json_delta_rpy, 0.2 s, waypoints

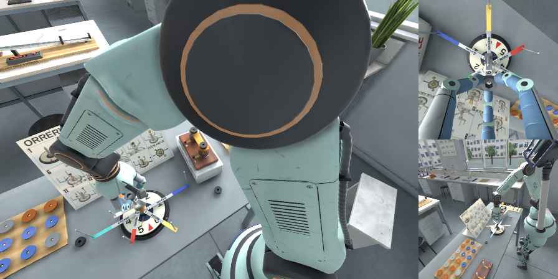R 334 255 1026, 1 0 -100, 3 100 0, 23, tips 0 -18 146, 17 11 146, -18 11 146. Base. Camera 34 168 1541, 52 -35 -78, -55 -84 0

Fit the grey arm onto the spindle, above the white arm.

{"arm": {"position": {"x": 0.1, "y": 0.1, "z": -20.0}, "rotation": {"roll": 0.4, "pitch": -0.3, "yaw": 0.0}, "grip": 0.06, "thumb": {"thumb_x": 0.0, "thumb_y": 16.4, "thumb_z": -8.4}, "index": {"index_x": -24.9, "index_y": -11.1, "index_z": -14.0}, "middle": {"middle_x": 24.8, "middle_y": -13.3, "middle_z": -15.0}}}
